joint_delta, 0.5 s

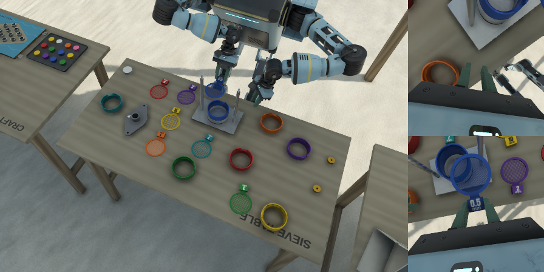R joints 137 9 -106 128 70 -83 121, 395 1 121, 48 0 -88, 0 -100 0, 35. L joints 130 56 -107 128 83 -65 24, 440 195 89, 17 -20 -96, -76 -65 0, 24. Torso joints 367. Base. Camera 1358 346 1241, -48 -21 -85, -42 91 1

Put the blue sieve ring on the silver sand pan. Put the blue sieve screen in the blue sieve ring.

R463444495324494540394465 L474633482503489513369500
